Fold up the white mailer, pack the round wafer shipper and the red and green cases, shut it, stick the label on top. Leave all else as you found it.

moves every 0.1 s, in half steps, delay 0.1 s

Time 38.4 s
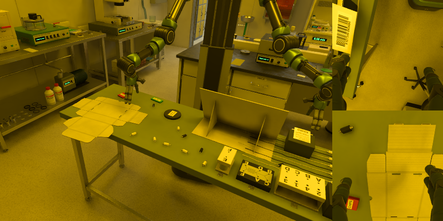C531 R452665555500600500473500404126t500425646i512574647m488574647e497582603 L703665505500600500527500596126t500575645i512426647m488426647e664579562

R500498503 L500498503
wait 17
R506502502497498500500t500501500i500499500m500499500 L493498505500502500500t500499500i500501500m500501500
R536518501489490501500t500509500i500491500m500491500 L469496516496514502500t500491500i500509500m500509500
R572534500480478502500t500512500i500488500m500488500 L438492532495526503500t500488500i500512500m500512500
R603536504476470501500t500511500i500489500m500489500 L412490547493536505500t500489500i500511500m500511500
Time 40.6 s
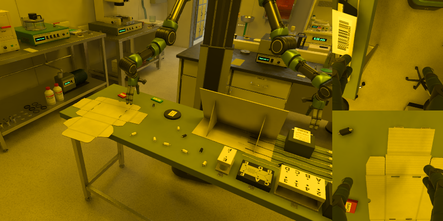C531 R457668554499600495478495403117t500432646i512566647m488566647e502587608 L698665507499600499534501594117t500568646i512434647m488434647e660584568

R615526508474468500500t500510499i500490499m500490499 L399486555491540505500t500489500i500511500m500511500
R618510513474468500500t500511500i500489500m500489500 L394486558489542507500t500489500i500511500m500511500
R620498517476468498500t500511500i500489500m500489500 L391486558489542507500t500489500i500511500m500511500
R618486523477470497500t500512500i500488500m500488500 L389486557489542507500t500489500i500511500m500511500
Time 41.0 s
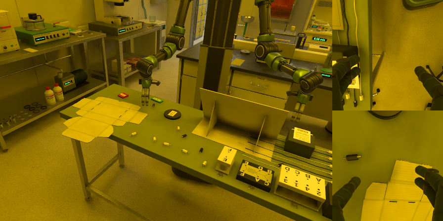C531 R478671555502598480498480402091t500445646i512553647m488553647e518597624 L680663517495600493556508582091t500555646i512447647m488447647e648596588

R615476529480470496500t500511498i500489497m500489497 L388486556489540507500t500489498i500511497m500511497
R613468535481472498500t500511494i500489493m500489493 L389486557489538507500t500489494i500511493m500511493
R609462540483472496500t500512488i500488487m500488487 L388484559488538506500t500488489i500512488m500512488
R607456543483472496500t500512485i500488486m500488486 L390484560488538506500t500487485i500513486m500513486
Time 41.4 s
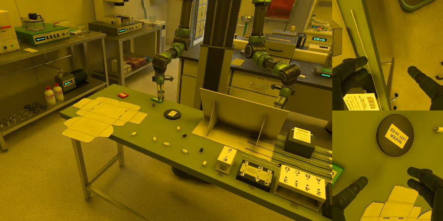C531 R499666560507595469515468406062t500459641i512538641m488538641e529601641 L660660527489599489574516565063t500541641i512461641m488461641e640601607

R604452546481472495500t500511489i500489490m500489490 L391482558488538506500t500489489i500511490m500511490
R601450546481472495500t500510494i500491495m500491495 L392482557488536506500t500489494i500510495m500510495
R600450548481472495500t500504499i500497499m500497499 L389484557488536506500t500496499i500502499m500502499
R599450549483472496500t500504500i500497500m500497500 L391484558488536508500t500496499i500503499m500503499
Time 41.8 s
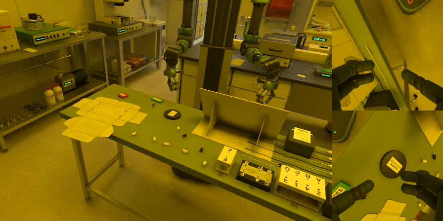C531 R518657568516590460530457415039t500472630i512527631m488527631e535601659 L640657537484597484587522545038t500528630i512473631m488473631e639602624

R593452547483472496500t500507497i500495498m500495498 L391484558488538508500t500492496i500506498m500506498
R563466533t500514493i500489496m500489496 L392482557487538507500t500486493i500511496m500511496
R532482518493490497500t500501500i500499500m500499500 L391482558488538506500t500497499i500502500m500502500
Rt500496502 L391482558487538507500t500504502i500498501m500498501
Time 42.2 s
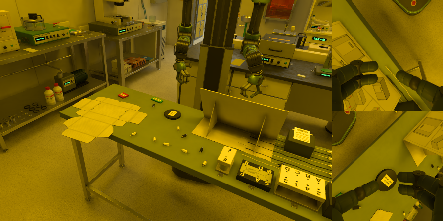C531 R531650574522587455539450423022t500481626i512520628m488520628e534599671 L620654547477595481594527522021t500518626i512480629m488480629e644600635

L392482557487538507500t500508504i500495502m500495502
L392482557487538507500
L392482557487538507500
L392482559488538508500
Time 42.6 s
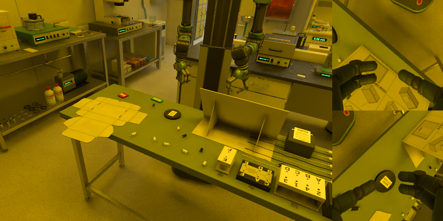C531 R531650574523586455539450423034t500474629i512525630m488525630e535599671 L600651557469593480595531497033t500526629i512475630m488475630e653599638

L398484556489536507500
L430488539493526505500
L464494519
hold
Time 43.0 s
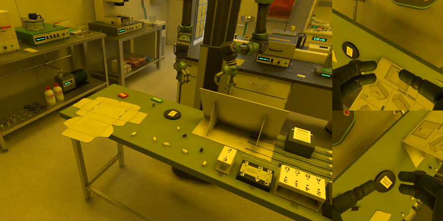C531 R531650574523586455539450423034t500474629i512525630m488525630e535599671 L587648565463591481592533479034t500526630i512475630m488475630e657598634

hold
hold
hold
hold
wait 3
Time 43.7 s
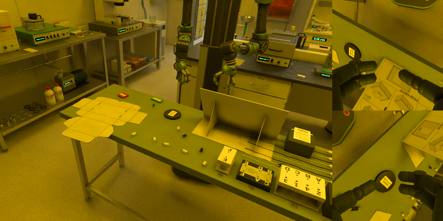C531 R531650574523586455539450423034t500474629i512525630m488525630e535599671 L586648565463591481592533479034t500526630i512475630m488475630e657599634

B501498499
B504492497
B507482494
B511473490
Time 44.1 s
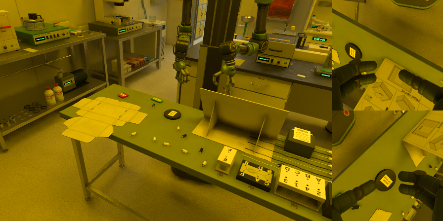C531 R529650574522586455539450423034t500474629i512525630m488525630e533599671 L584648565462591481592534478034t500526630i512475630m488475630e656599633

B515465487
B518457484
B520450481
B522445479
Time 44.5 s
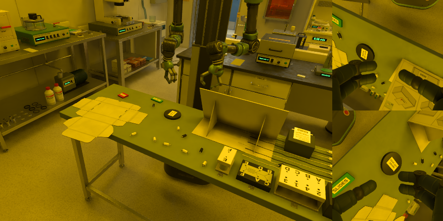C531 R507650575521586454536450421034t500474629i512525630m488525630e518599672 L562648563462591483591533474034t500526630i512475630m488475630e639599629

B524442478
B525439478
B525438477
B525438477
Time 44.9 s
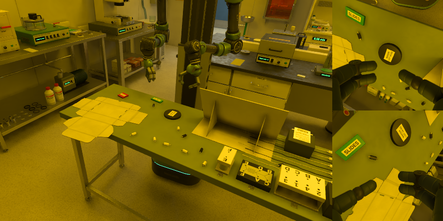C531 R473650578518586453530450419034t500474629i512525630m488525630e492599674 L528648562461591486589533468034t500526630i512475630m488475630e610599623

B525440477
B524442479
R503498503 B522447480
L504500501499500502500 B519453482
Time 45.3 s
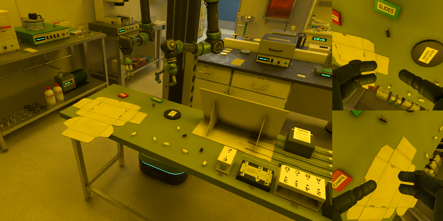C531 R436650584514586452524449417034t500474629i512525630m488525630e459599679 L489649564460591489586533462034t500526630i512475630m488475630e572599619

B517460485
B514467488
B510475491
B506484494
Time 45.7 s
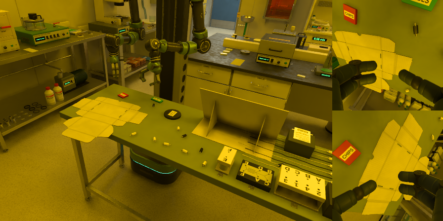C531 R417650589512586451521449416034t500474629i512525630m488525630e444599682 L469649567459591490585533458034t500526630i512475630m488475630e555598618

L507498501
hold
hold
hold
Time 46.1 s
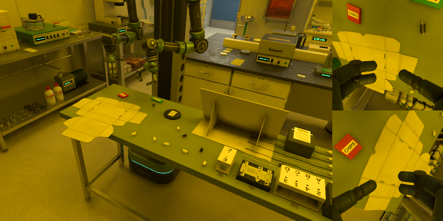C531 R416650589512586451520450416034t500474629i512525630m488525630e443599683 L468648567459591490584534458034t500526630i512475630m488475630e554598618

hold
hold
L496500502
R499508502e500510500 L499508502e500510500
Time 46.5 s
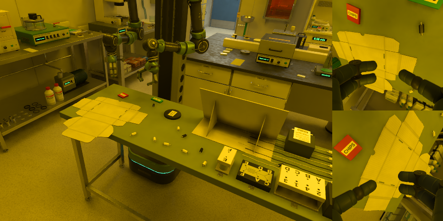C531 R416650589512586451520450416034t500474629i512525630m488525630e443599683 L468648567459591490584533458034t500526630i512475630m488475630e553598618

R502524501e500526500 L502524501e500526500
R504542501e500542500 L504542501e500542500
R503552500e500550500 L503552500e500550500
R502552501e500552500 L502552501e500552500
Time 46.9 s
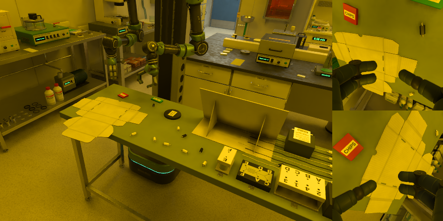C531 R416657589512586451520450416034t500474629i512525630m488525630e443605683 L468655567459591490584533458034t500526630i512475630m488475630e553604618

R499542502e500546500 L499542502e500546500
R499524502e500530500 L499524502e500530500
hold
hold
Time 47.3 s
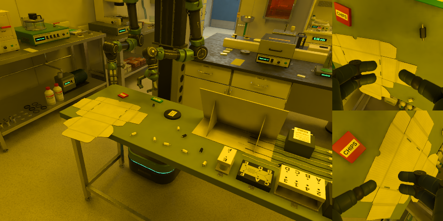C531 R416662589512586451520450416034t500474629i512525630m488525630e443611683 L468660567459591490584533458034t500526630i512475630m488475630e553610618

hold
R514516496500514500500 L470516483507500501500
R526532487500528500500 L437532467514502501500
R532544482500536500500 L413542452519502502500
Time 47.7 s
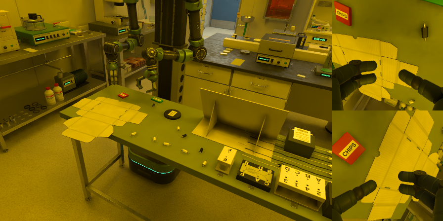C531 R418664588508586450514450415034t500474629i512525630m488525630e442611683 L463663565459591494584535459034t500526630i512475630m488475630e547612616

R532546480500538500500 L408544448519502502500
R532546480500538500500 L408542448517502504500
R535546482501540498500 L407540450517502504500
R535546482500540500500 L408536451518502507500
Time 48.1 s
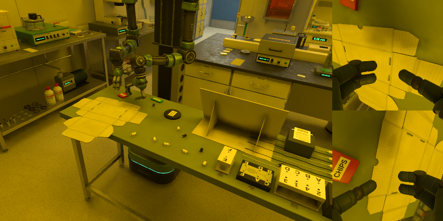C531 R423673584496587450493450414034t500474629i512525630m488525630e438611682 L446671556457590505583542462034t500526630i512475630m488475630e529614606

R537546483500540500500 L408534451518502507500
R535546482498538499500 L407530450516502508500
R534542484498536499500 L404526450515500510500
R524528489500524500500 L403522452514500511500
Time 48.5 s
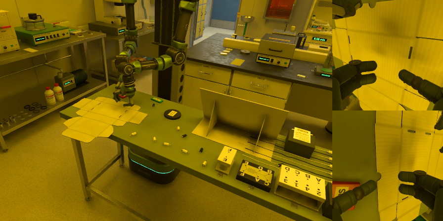C531 R429681581484586452473450418034t500474629i512525630m488525630e435612679 L429677547453587515580549466034t500526630i512475630m488475630e511611593

R514512496500512500500 L409522454513500513500
R504502501 L439532471508500509500
L472544487
L497550503
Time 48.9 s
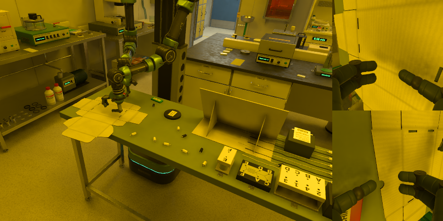C531 R430683580481586453468450420034t500474629i512525630m488525630e435612678 L416683541448583521577556469034t500526630i512475630m488475630e499605584

L508544509
L513540513
L514540514
L513536516t500505503
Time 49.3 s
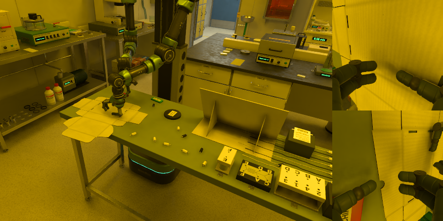C531 R431683581481586453469450420034t500474629i512525630m488525630e435612678 L417689541448583520577556469026t500518624i512475630m488475630e499605584

Lt500510506
Lt500513508
Lt500516509
Lt500518510
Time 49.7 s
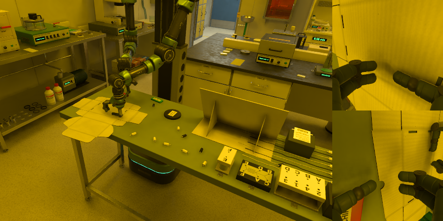C531 R431683580481586453468450420034t500474629i512525630m488525630e435612677 L417689541449584519578554468024t500517623i512475630m488475630e498605584

R500500500 Lt500520511
R500508497 Lt500522511
R498518496 Lt500524511
R498526493 Lt500526511
R496528492 Lt500528511
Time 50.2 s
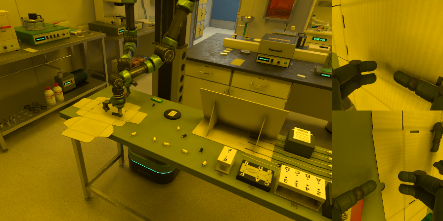C531 R431686580481586453469450420034t500474629i512525630m488525630e435613676 L417689541449584519578554468026t500518625i512475630m488475630e498605584

R493520484 L509528515t500528511
R490510477 Lt500529510
R489502473 Lt500529510
R487502469 Lt500529509
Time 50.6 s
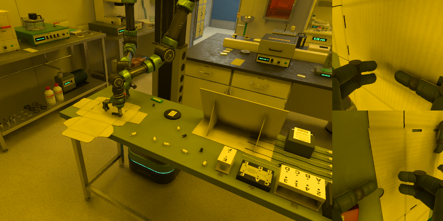C531 R429688577481586453469450420033t500475629i512525630m488525630e435613672 L417688541449584519577554468027t500520626i512475630m488475630e498605584

R487502469 Lt500530509
R485502465t500500502 Lt500530509
R487504466
Rt500505502 Lt500529508
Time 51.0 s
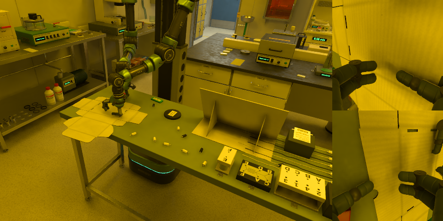C531 R429687575482588455468452418040t500468629i512525630m488525630e435613669 L417688541448584518577555467030t500522627i512475630m488475630e498605583

R489500473t500507502 Lt500529508
R489490473t500509502
R487484471t500511501 Lt500529508
R488480470t500515499
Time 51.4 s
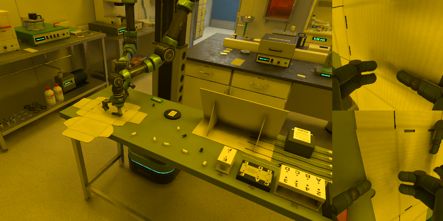C531 R428686574482588455468452418044t500464632i512525630m488525630e435614668 L417688541449584518577555467030t500522627i512475630m488475630e498605584

R488476470t500518497 Lt500530507
R491472470t500522495
R493478471t500525493
Rt500527492
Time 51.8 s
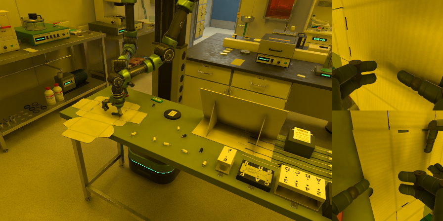C531 R427682573482588456468452418046t500462634i512525630m488525630e435614668 L416688541449584518577554467032t500524627i512475630m488475630e498605583

Rt500528490
R495498475494502501500t500526489
Rt500505497
Rt500490503 Lt500527508
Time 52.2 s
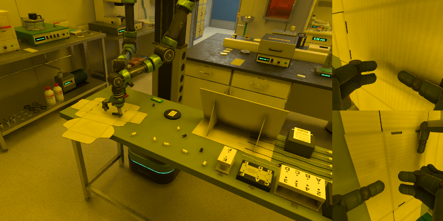C531 R426681569482587454468450419019t500489624i512525630m488525630e435614666 L417688541449584518578554468031t500524626i512475630m488475630e498605584

Rt500486505
R502484501 Lt500527509
R501460498t500494502
R492442501 Lt500526509
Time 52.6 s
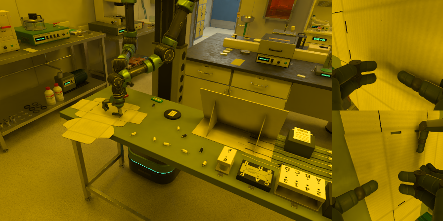C531 R426679570482587453468450420033t500475629i512525630m488525630e435614667 L417688541449584518578554468031t500524626i512475630m488475630e498605584

R479440506
R460448514
R442460520 Lt500526509
R444472521
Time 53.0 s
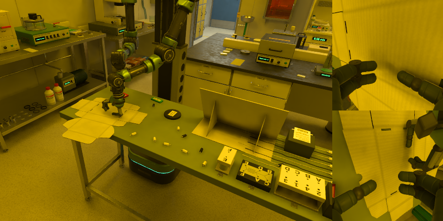C531 R421669572482587453468450420034t500474630i512525630m488525630e436614669 L417688541449584518578554468031t500523626i512475630m488475630e498605584

hold
R486496504 Lt500525509
hold
hold
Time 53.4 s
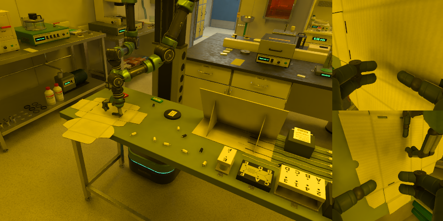C531 R416667574482587453468450420034t500474630i512525630m488525630e436613670 L417688541449584518578554468031t500523626i512475630m488475630e498605584

R500500500 Lt500525510
R513516506500498500500
R536546516500496500500
R558572524500494500500
R568584530500494500500
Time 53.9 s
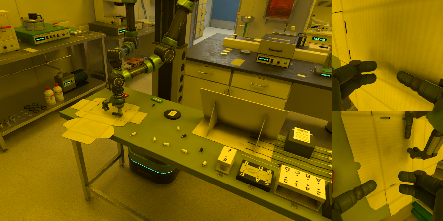C531 R420672575482587453469450419034t500474630i512525630m488525630e436613673 L417688541449584518578554468030t500522626i512475630m488475630e498605584

R557576525
R532558511
R510542498
R499532492
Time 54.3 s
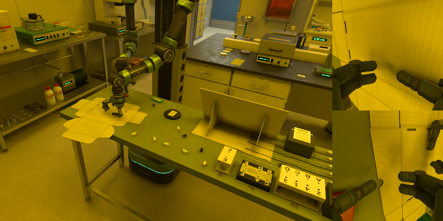C531 R429684579483586453471450419034t500474630i512525630m488525630e435613675 L417688541449584518578554468030t500522626i512475630m488475630e498605584

R494524485 Lt500526509
R491514480
R489506473
R488504470
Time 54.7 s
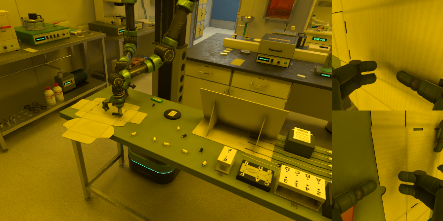C531 R428688577483587453471450418033t500475629i512525630m488525630e435613673 L417688541449584518578554468030t500522626i512475630m488475630e498605584

R490502468
R488502464
R488504464 Lt500526509
R488506467
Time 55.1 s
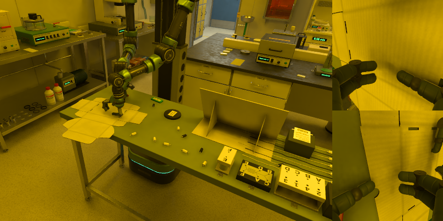C531 R427687574484588454471452417038t500470628i512525630m488525630e435614668 L417688541449584518577554467031t500523627i512475630m488475630e498605583

R490502471t500506502
R491494472t500508502
R490488471t500510501 Lt500526508
R490482471t500513500
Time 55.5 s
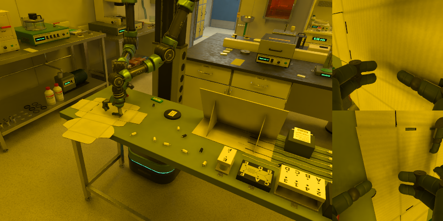C531 R426686573484588455471452417043t500465631i512525630m488525630e435614667 L417688541449584518577554467031t500523627i512475630m488475630e498605584

R490478471t500517498
R491474470t500521496
R491476470t500524494
Rt500527493
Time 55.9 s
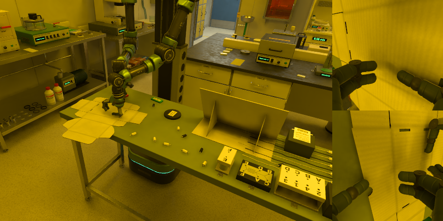C531 R426683572484588455471453417047t500461634i512525630m488525630e435614666 L417688541449584518577554467031t500523627i512475630m488475630e498605584

R493490471493500502500t500529491
Rt500530489
R494496472t500529488
Rt500528488
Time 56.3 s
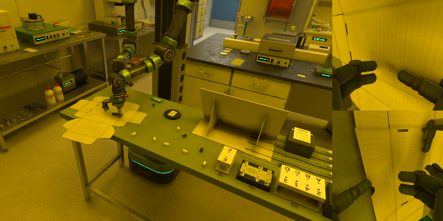C531 R426682572484588456471453417039t500469632i512525630m488525630e435614666 L417688541449584518577554467032t500524627i512475630m488475630e498605583

Rt500523489
hold
Rt500509498 L512538517509498502500
Rt500501502 Lt500524508
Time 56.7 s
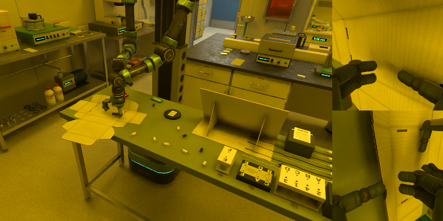C531 R425681570484587454472451418015t500493618i512525630m488525630e435614666 L417688541449584518577554467032t500524627i512475630m488475630e498605584

Rt500495506
Rt500490509
Rt500486511
Rt500483512
